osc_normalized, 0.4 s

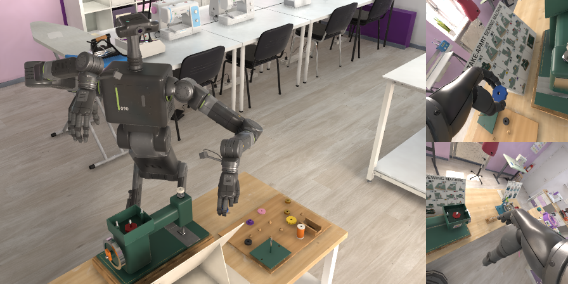R 504 9 536, 0 0 -100, 100 0 0, 96, tips 15 -12 123, 21 106 124, 4 106 125, -13 107 122, -28 104 102. L 466 456 223, -1 -5 -100, -100 -8 1, 37, tips 15 -21 124, 24 -72 125, 6 -73 125, -10 -42 56, -22 -42 51. Base. Camera 1712 638 1280, -84 -15 -52, -17 99 -1

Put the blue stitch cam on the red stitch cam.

[0.003, 0.000, -0.001, 0.000, 0.000, 0.000, -1.00, 0.000, 0.000, 0.000, 0.000, 0.000, 0.000, 0.000, 0.000, 0.000, 0.000, 0.000, 0.000, 0.000, 0.000, 0.000, 0.259, -0.460, 0.282, 0.002, 0.006, -0.025, 0.53, 0.000, 0.000, 0.000, 0.000, 0.000, 0.000, 0.000, 0.000, 0.000, 0.000, 0.000, 0.000, 0.000, 0.000, 0.000, 0.000, 0.000, 0.000]
